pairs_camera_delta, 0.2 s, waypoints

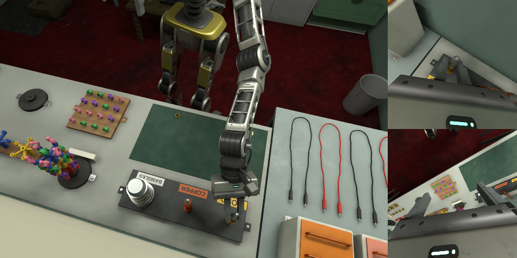R -188 -331 586, -1 48 88, 86 45 -24, 110. L 109 237 609, 6 96 29, -100 8 -5, 21. Base. Camera 759, 1 -48 -88

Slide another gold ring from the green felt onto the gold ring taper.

R: position x=+0 y=+0 z=+0 | L: position x=+0 y=+0 z=+0 rotation rx=+0.0 ry=+0.0 rz=+0.0 grip=+7 | base forward=+0 left=+0 turn_left=+0.0
